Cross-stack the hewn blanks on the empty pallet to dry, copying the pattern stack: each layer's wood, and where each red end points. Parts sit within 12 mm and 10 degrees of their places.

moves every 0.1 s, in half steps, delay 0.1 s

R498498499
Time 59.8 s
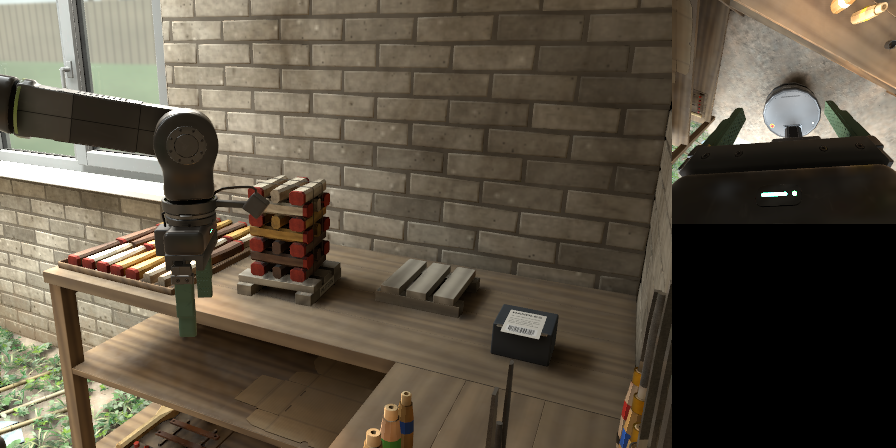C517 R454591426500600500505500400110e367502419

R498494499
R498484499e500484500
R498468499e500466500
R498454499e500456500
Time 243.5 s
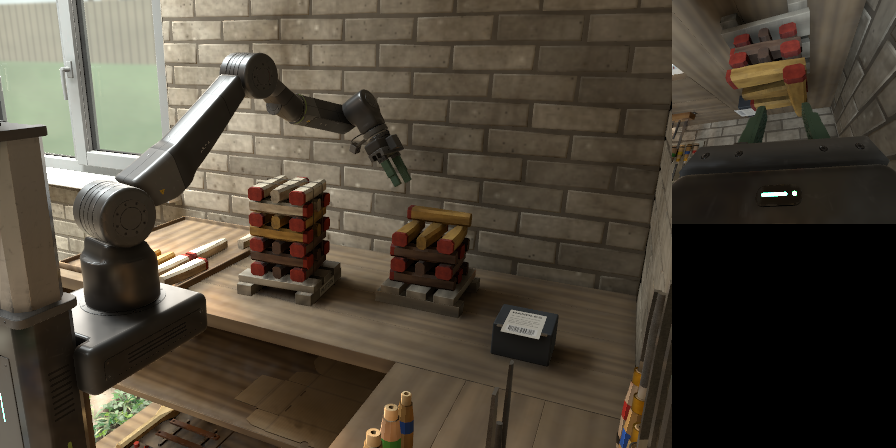C517 R542588625547582468557500582047e448517584

R389472512504522506500
R387476511504522506500
R387478511505522504500
R386480511505524504500
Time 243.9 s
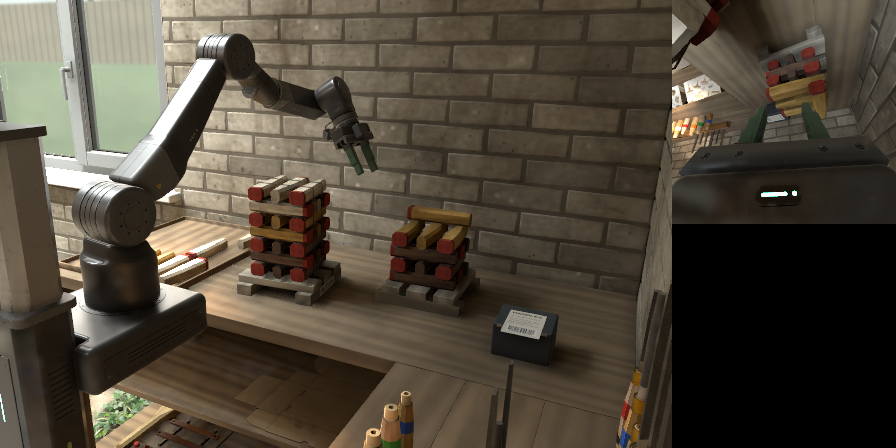C517 R518582627539585463569500572047e436507584

R385484512504524506500
R386490513505522504500
R386492513506522505500
R386494511506522505500
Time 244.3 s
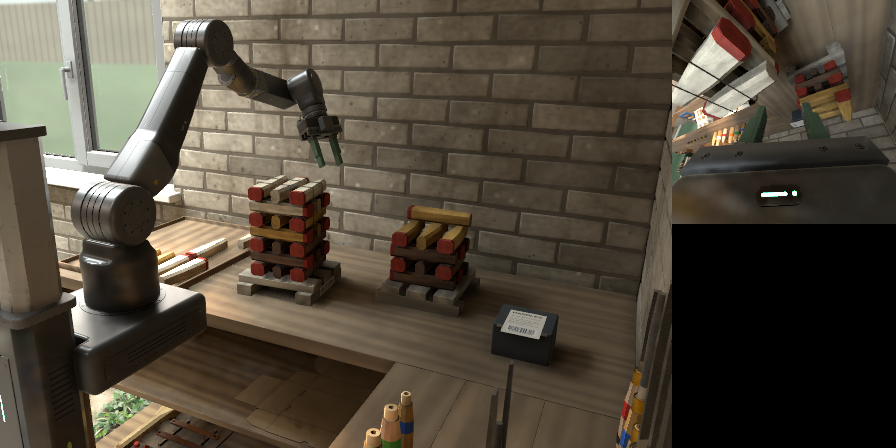C517 R494579630530587460581499559047e424501582

R387496511505522504500
R386498513505522504500
R386502513505522504500
R386506513507522504500
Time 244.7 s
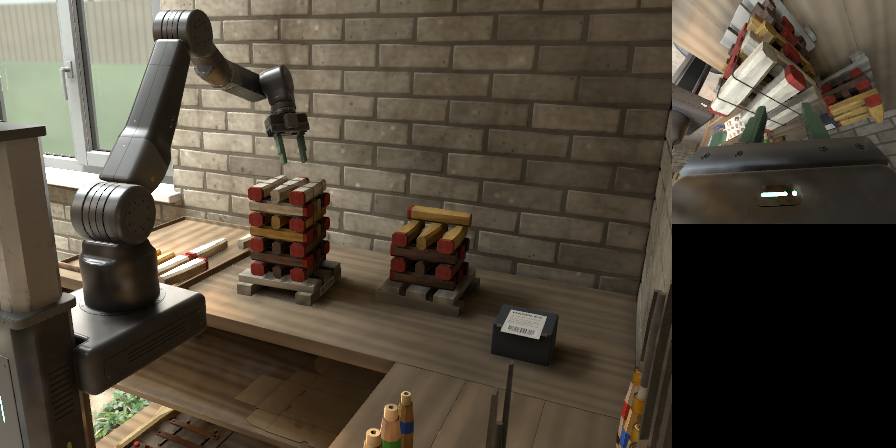C517 R469578633521589460589500545047e414496580

R389512512507524504500
R393524510505524503500
R395536509505522503500
R398548508507522504500
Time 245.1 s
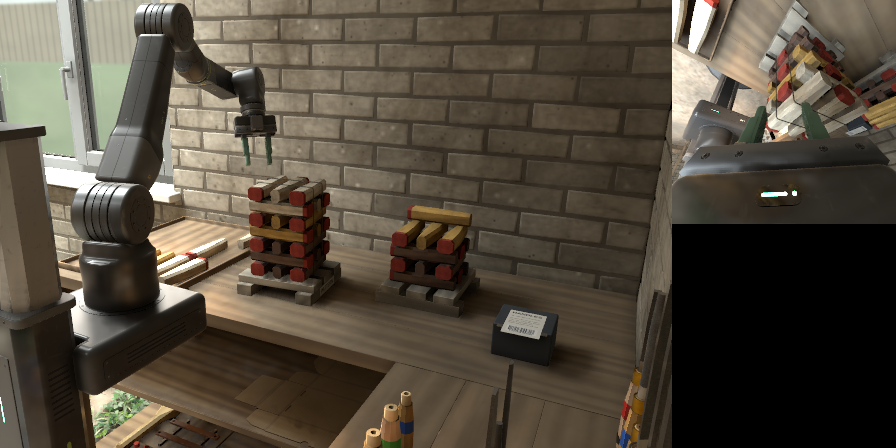C517 R444581636512591461596499529047e405493579

R403554508507522504500
R408560506506522501500
R410562507506522501500
R411564505508522502500
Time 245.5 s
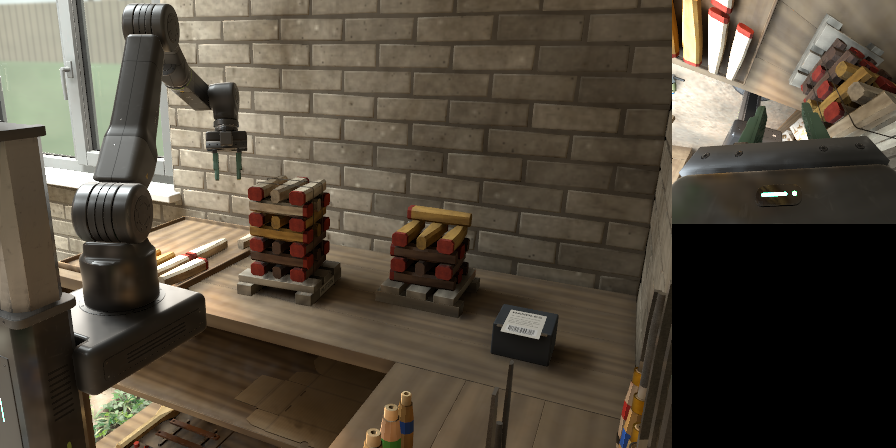C517 R423593638505593464599499513047e397494581

R411564505508522502500
R411566505506520501500
R413566504506520501500
R413566504508522502500
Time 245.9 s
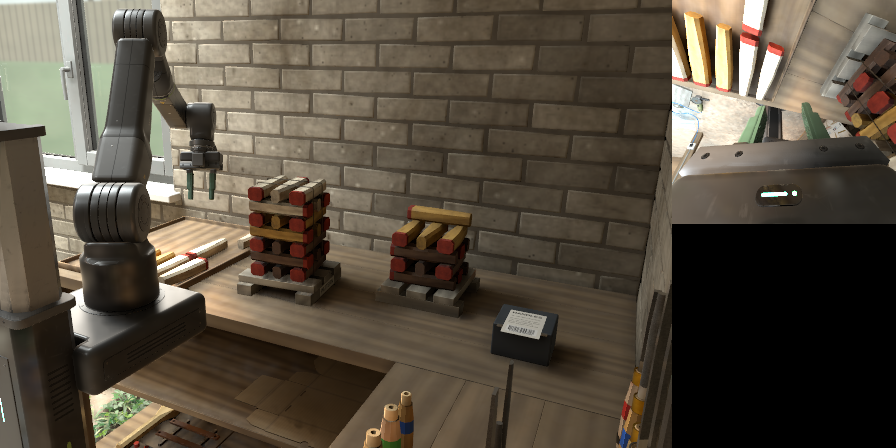C517 R403608639500595468600499496047e390497585

R413566504508522502500
R414564507507522499500
R415564505507522499500
R413566504507522499500
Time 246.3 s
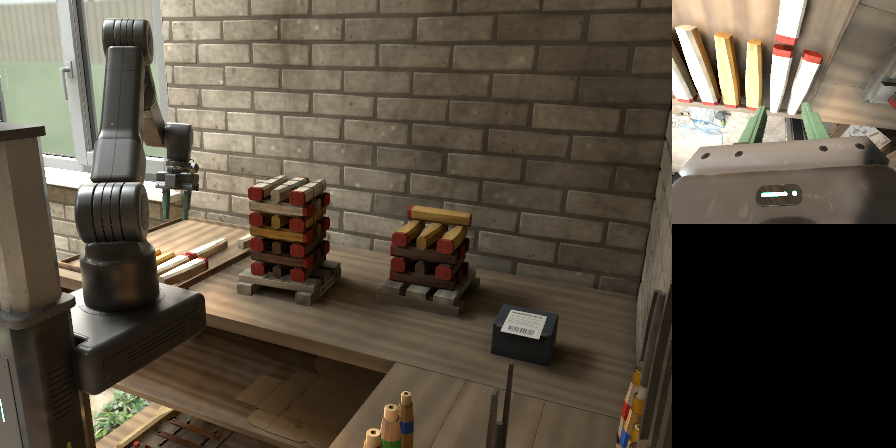C517 R384623641495596473598499480047e381502590

R415566505507522499500
R417564506507522499500
R421558506507520499500
R438546503504516500500
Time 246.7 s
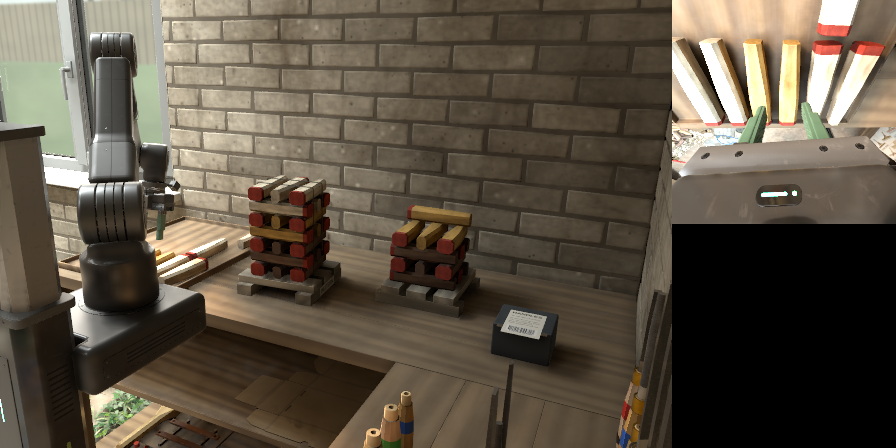C517 R365638643493597479593499464047e370509595

R457532501504512500500
R480514499
R495502497502502501500
hold
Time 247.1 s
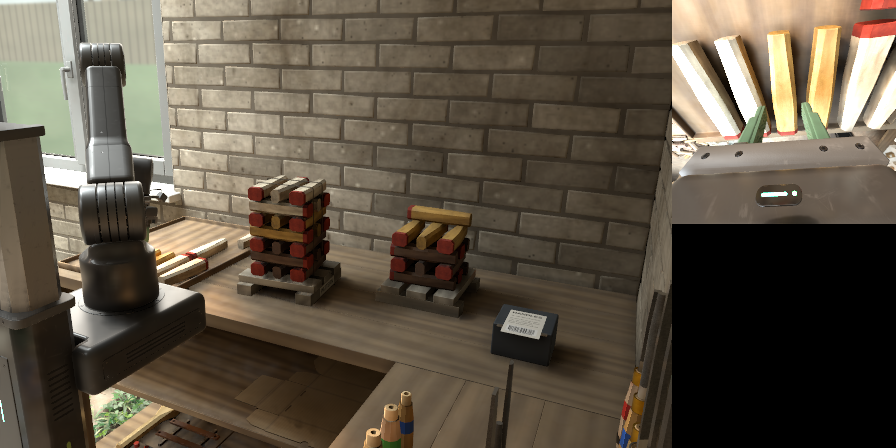C517 R354645643491598482589500455047e363514597

hold
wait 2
R504498495
hold
R504498497
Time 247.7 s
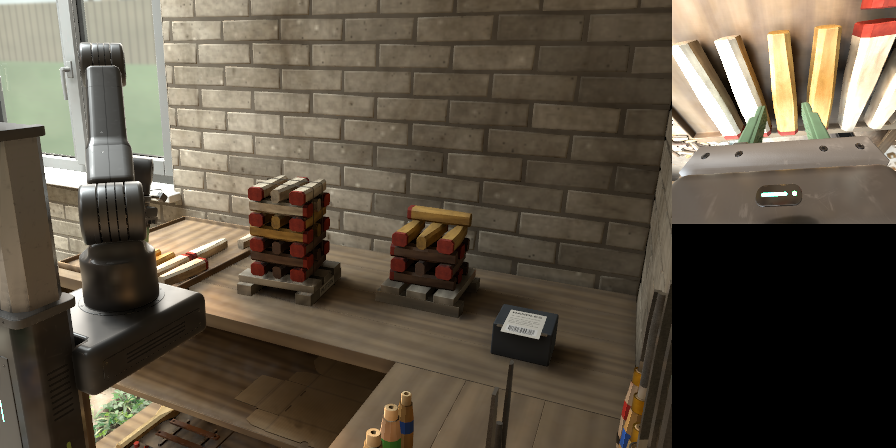C517 R354645643491598482589500455047e363514597

hold
hold
R498516495
R497534492
R498542490
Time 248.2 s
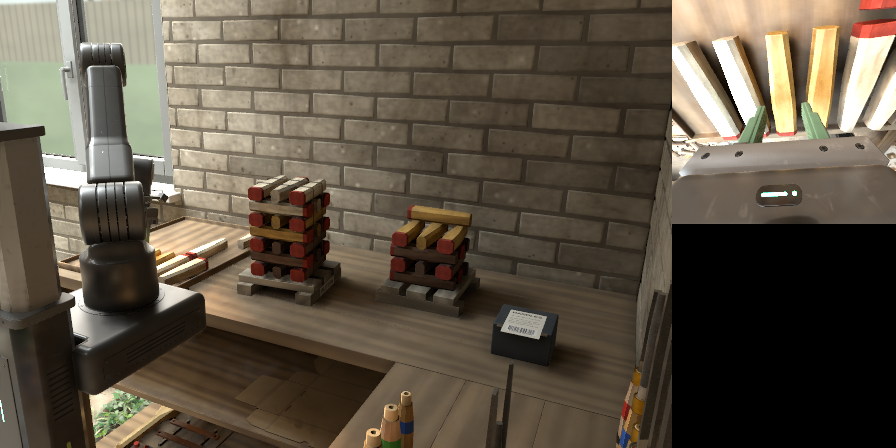C517 R355647643491598483589500455047e363515598

R498540490
R497532492
R498518495
hold
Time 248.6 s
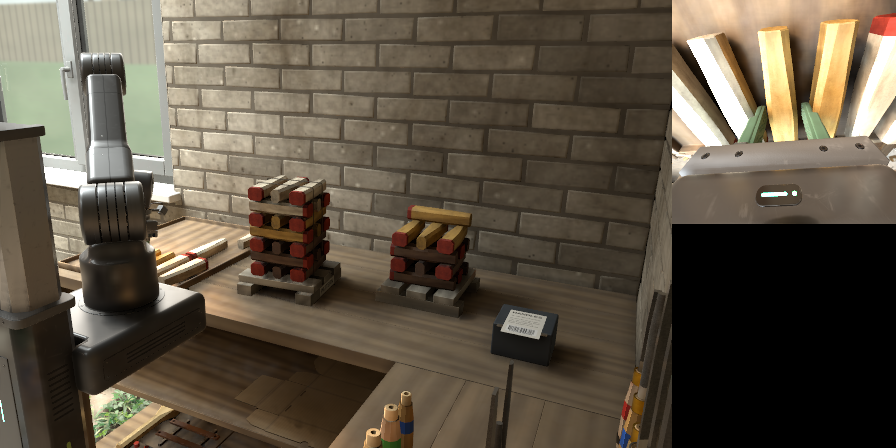C517 R354656642491598482589500455047e361520601

R499500497
R499498497500500500478
hold
hold
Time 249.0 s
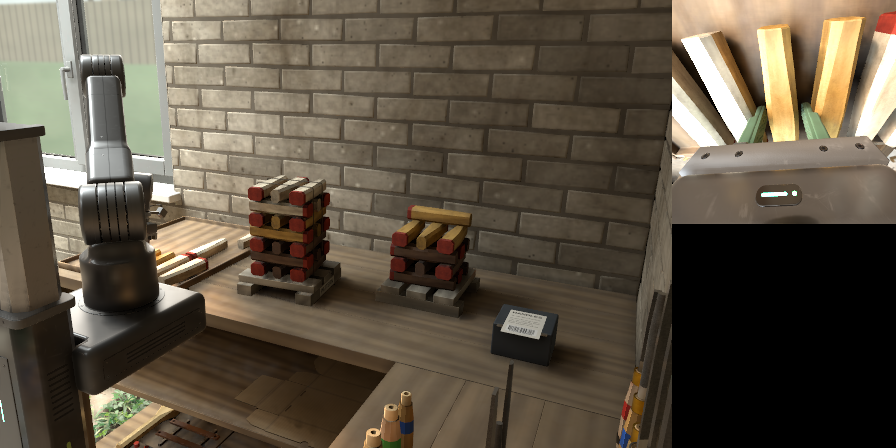C517 R354657641491598482589500455047e361521601

hold
hold
hold
R501478498
R503454499
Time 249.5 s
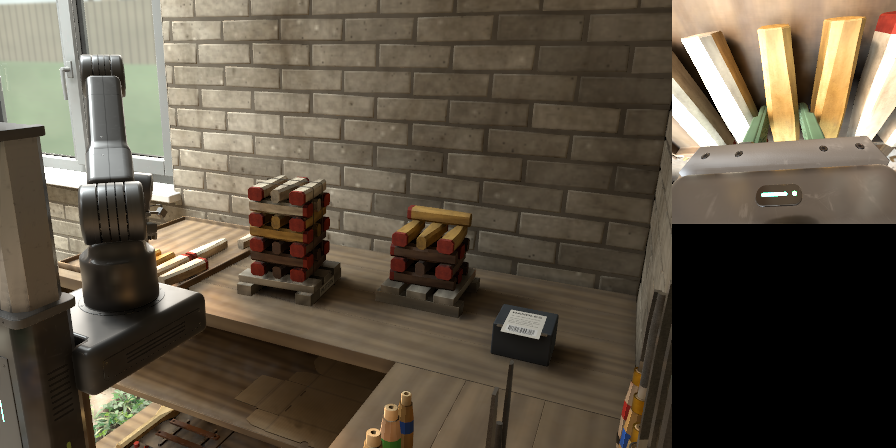C517 R354656641491598482589500455039e361521601

R508424497500498500500
R516404495500492500500
R536400491500486500500
R557406488500482500500
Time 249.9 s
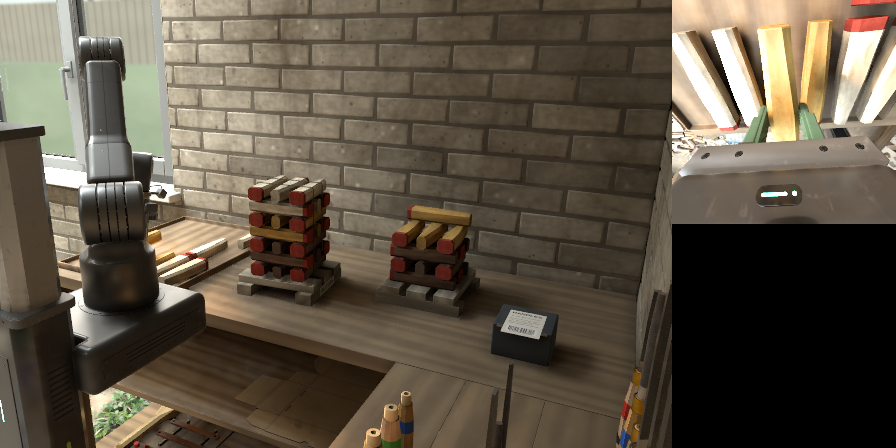C517 R356639641492598482591500459039e364511594

R573414487500480500500
R579422483498480499500
R585426482498480499500
R587428482500478500500
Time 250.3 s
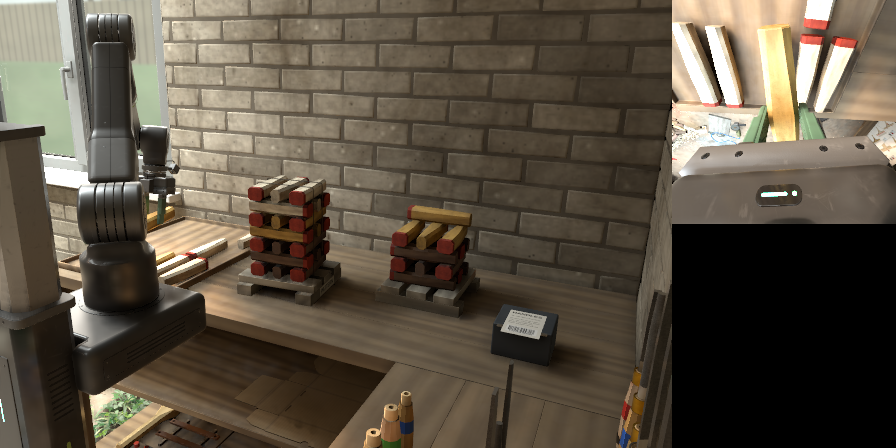C517 R372621638494598481596500473039e374499585

R588430483501478498500
R588432483501480498500
R589432482498480499500
R589432482498480499500
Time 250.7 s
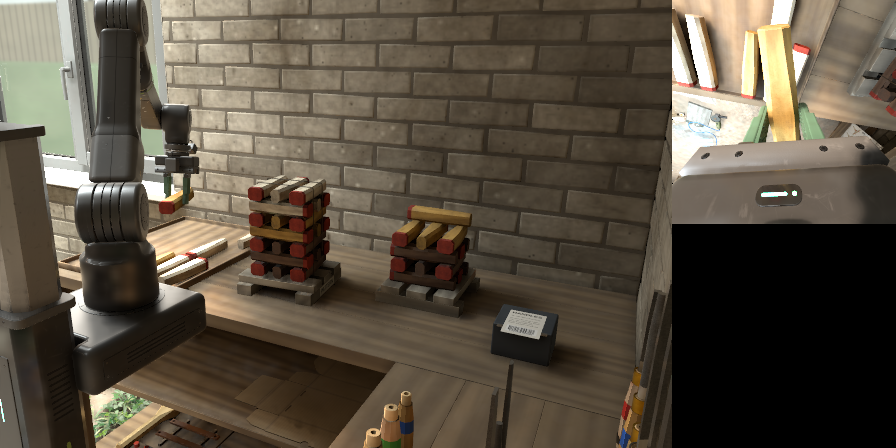C517 R392606635497598481599500489039e384490576

R591432482501480498500
R591434482501478498500
R592436481500478500500
R594438481500480500500
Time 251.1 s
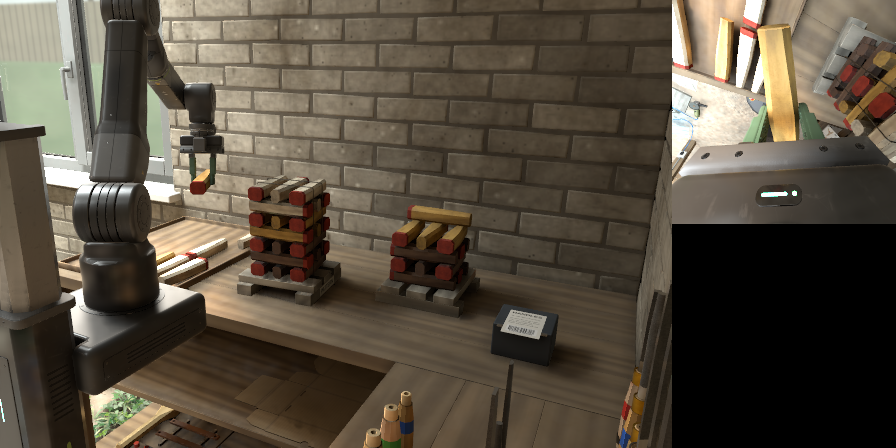C517 R412592631501598480600500505039e392485567

R596442482500480500500
R596446481500480500500
R602456479499480497500
R606468479499480497500
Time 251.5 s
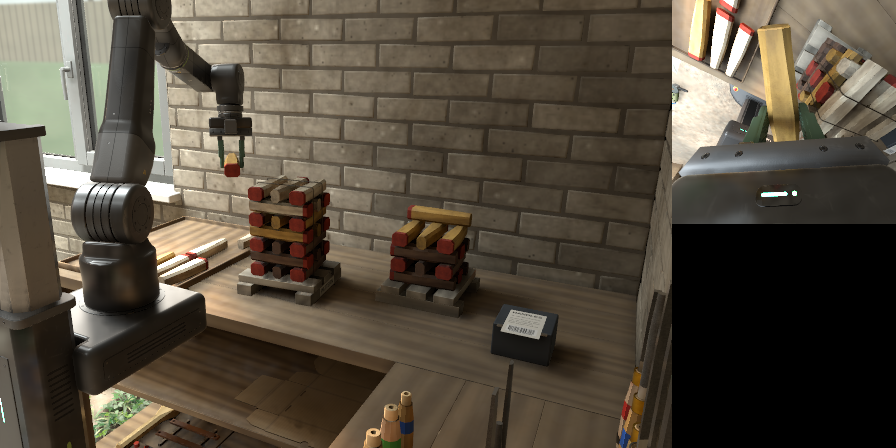C517 R433580628503598481598501520039e400483561

R607480477501478498500
R609488478500478500500
R609492478500480500500
R609496478501480498500
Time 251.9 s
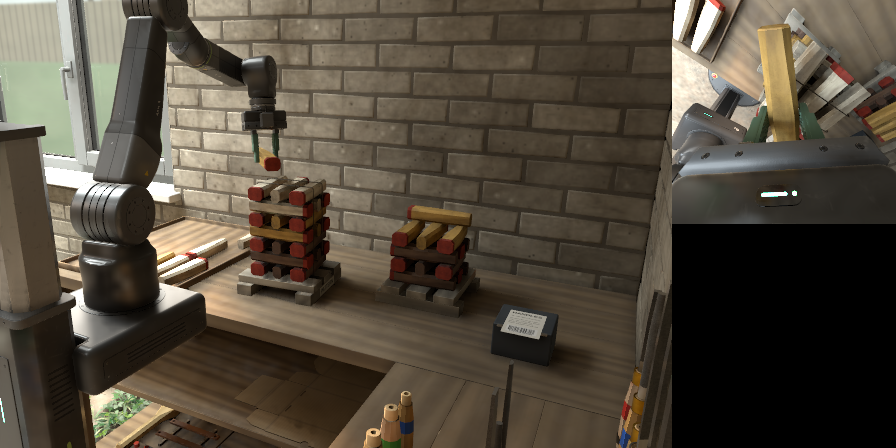C517 R460576623507598481593501537039e410484561

R610498476501480498500
R608500475499480497500
R609502478501478498500
R609502478501478498500
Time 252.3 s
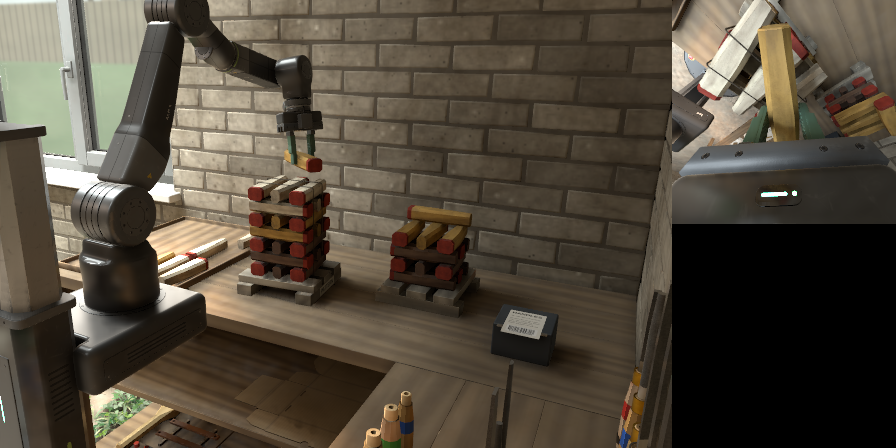C517 R481576618510598483587500550039e418486563

R610502476500480500500
R607506477500480500500
R606510479501480498500
R606514479501480498500
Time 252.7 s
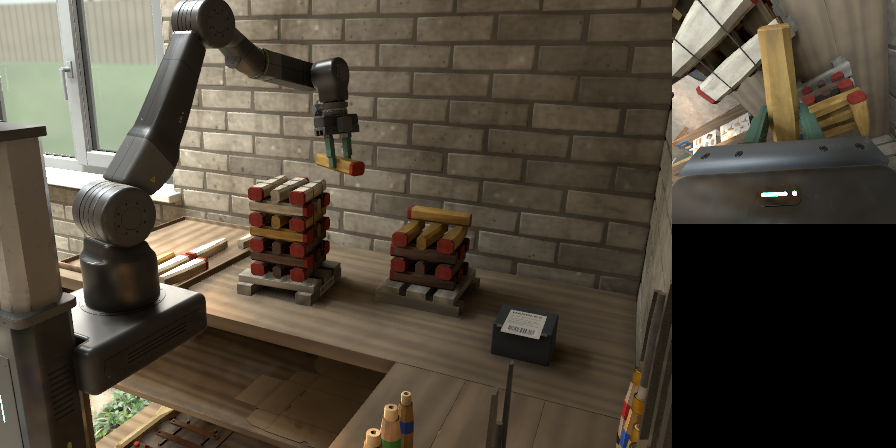C517 R506577614512598485578501563039e430492565

R606522479501480498500
R604530480501478498500
R601536481499478497500
R598540481499480497500
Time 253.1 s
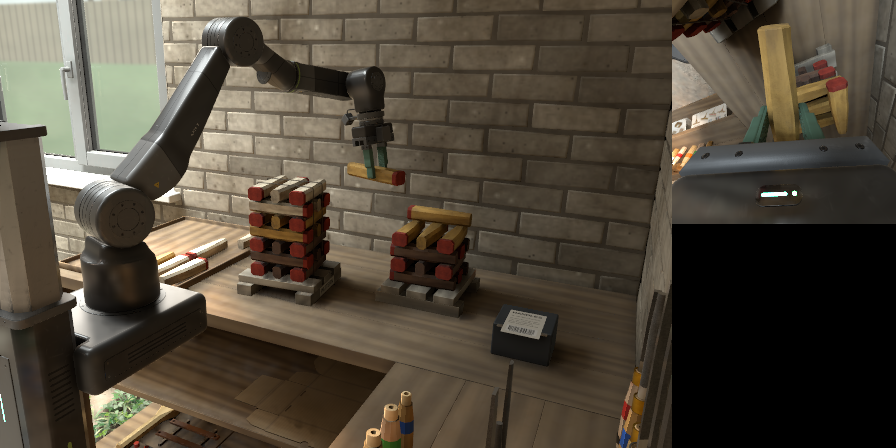C517 R532584609515598487565500576039e448504569

R596542482500480500500
R596544482500480500500
R593544483501480498500
R588542485501480498500
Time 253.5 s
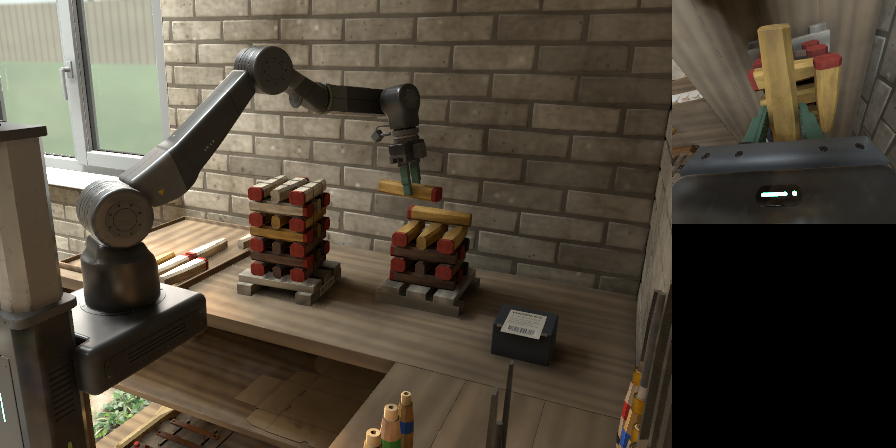C517 R552593605516598489554501584039e460515570

R569532487501484498500
R545522491501488498500
R520508496
hold
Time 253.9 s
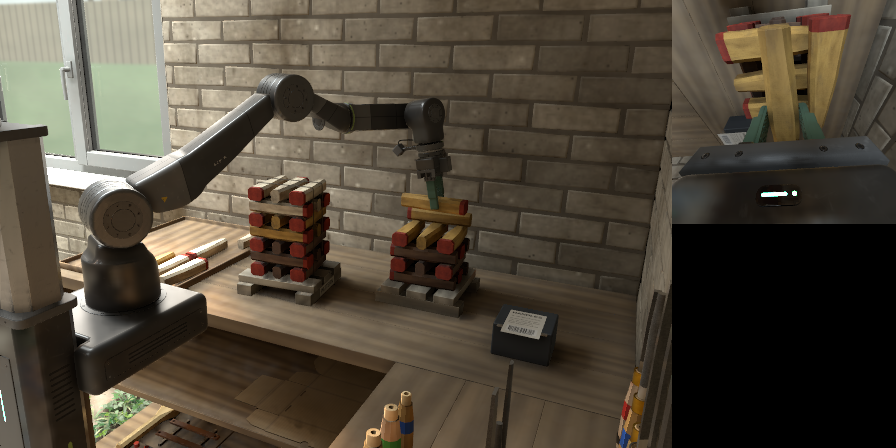C517 R566600603517598491545500589039e471529571

hold
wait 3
R496496500
R493496501
hold
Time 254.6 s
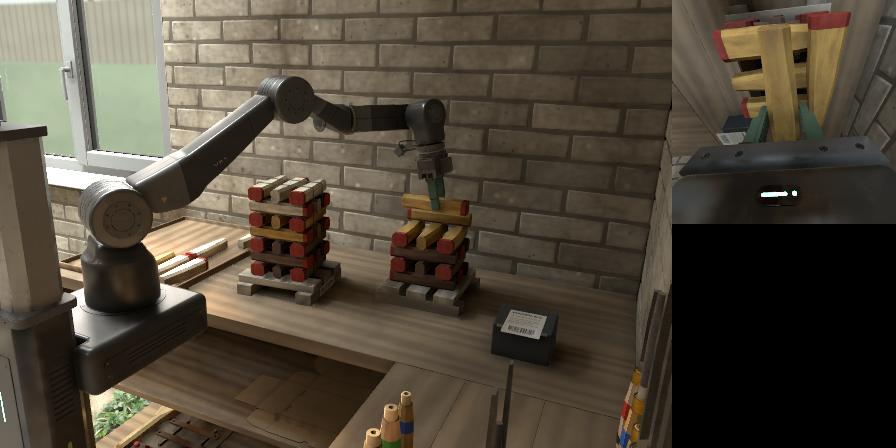C517 R566600603518598491545500589039e471530571

hold
hold
R496514498
R496534498
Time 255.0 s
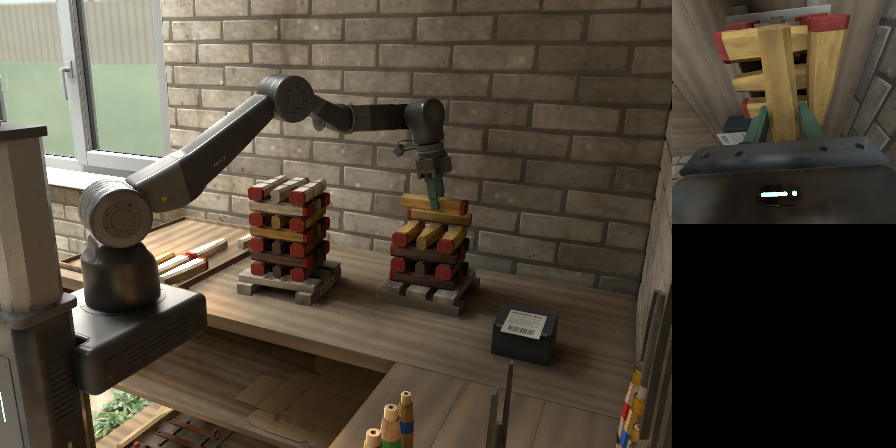C517 R565600603518598491545500589039e471530571

R498544499
R498542499
R496532498
R496518498500500500510
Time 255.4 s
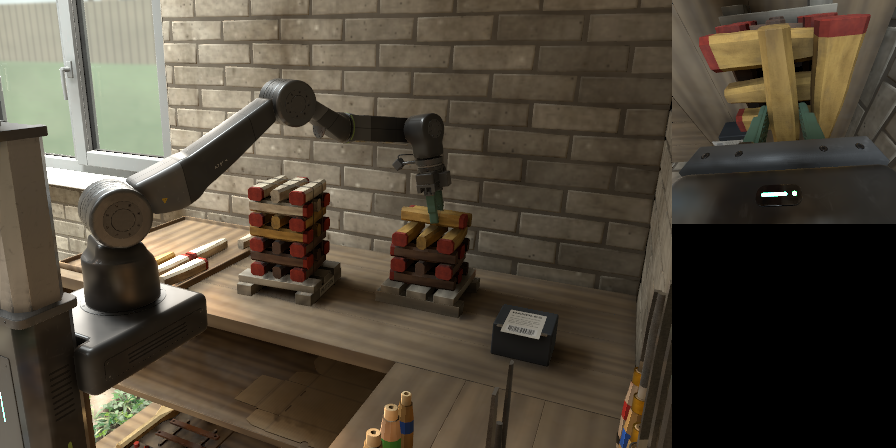C517 R565610603518598491545500589039e472532572

R498504499500500500508
hold
hold
hold
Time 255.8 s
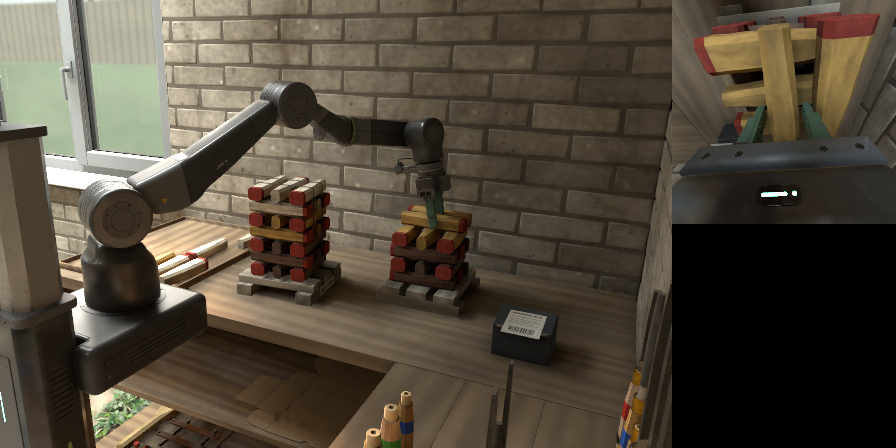C517 R565612603518598491545500589049e472533572

hold
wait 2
R496478498
R496454500
R487432500500504500500
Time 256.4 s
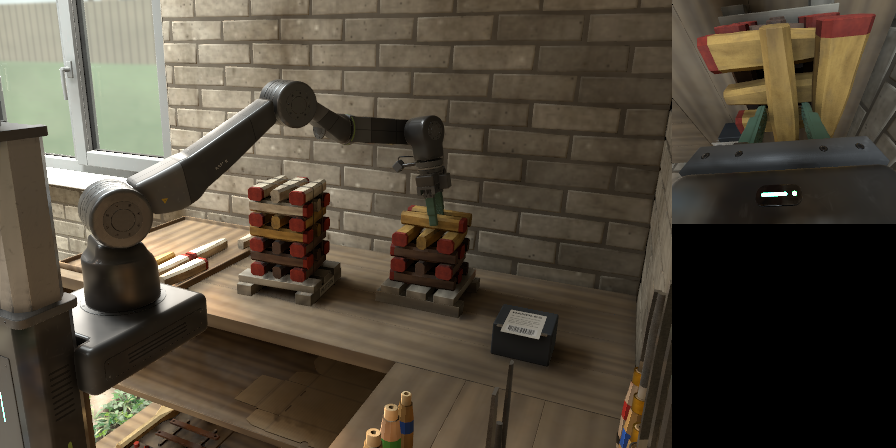C517 R565609603518598491545500589047e472533572

R472422502502508501500
R446426509502514501500
R420438514501520503500
R400452518501522503500
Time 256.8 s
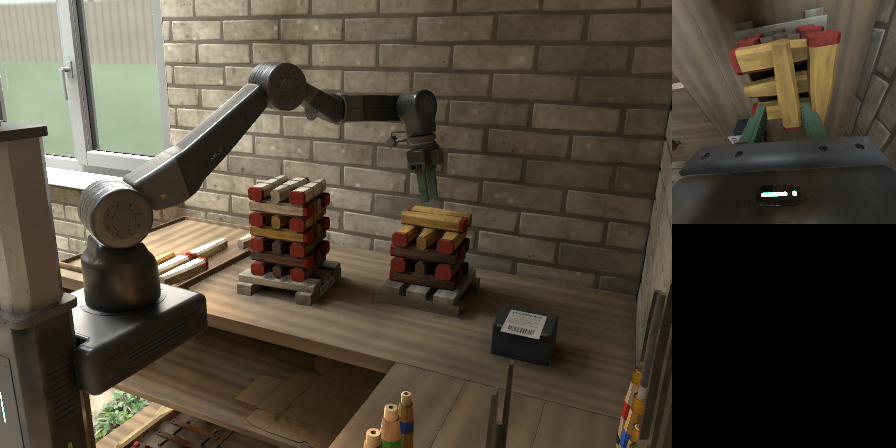C517 R557594605516598491552500586047e467523570

R394464517501522503500
R389472517501522503500
R388474519501520503500
R388476519501520503500
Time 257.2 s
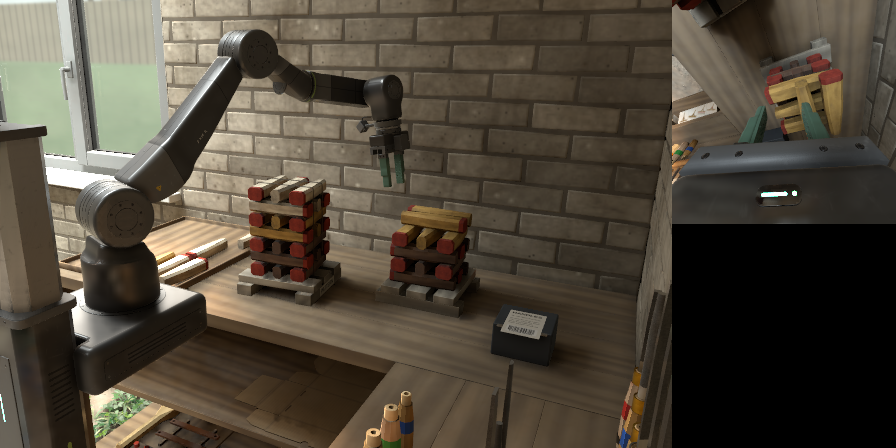C517 R534586609513599489565500576047e452507569

R390478520503522504500
R390482520503522504500
R388482519501522503500
R387484520501522503500
